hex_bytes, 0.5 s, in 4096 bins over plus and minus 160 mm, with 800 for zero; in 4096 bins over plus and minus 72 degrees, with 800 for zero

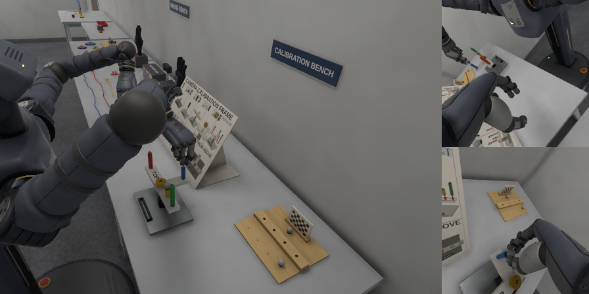R -76 504 676, 0 100 0, 86 0 -51, 9, tips 15 31 124, 24 54 127, 6 55 125, -10 43 56, -22 42 51. L -353 512 1024, 0 100 0, -15 0 99, 46, tips 15 -16 125, 24 -77 125, 6 -77 125, -10 -41 66, -21 -39 60. Base. Camera 683, 4 55 83, 100 -8 0

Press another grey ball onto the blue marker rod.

80183283B800800800FFF8058187F47FC7EC7F6800800800800800800800800800800800800800800800851800800800800800800800800800800800800800800800800800800
